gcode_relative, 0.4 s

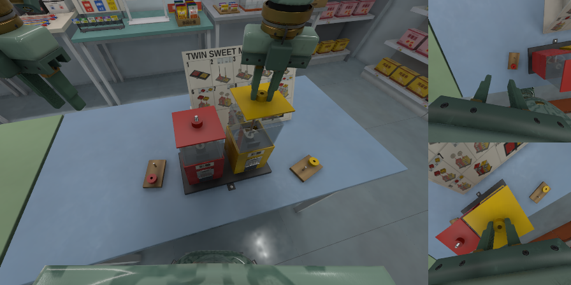R 464 -105 284, 0 0 -100, -13 -99 0, 23. L 418 289 299, 0 -1 -100, -14 -99 1, 36. Base. Head 0 54. Camera 175 0 498, 59 0 -81, 0 -100 0

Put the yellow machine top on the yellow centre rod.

T1 G91 G1 X0.7 Y0.2 Z-6.7 A0.0 B-1.0 C0.0 S13.4
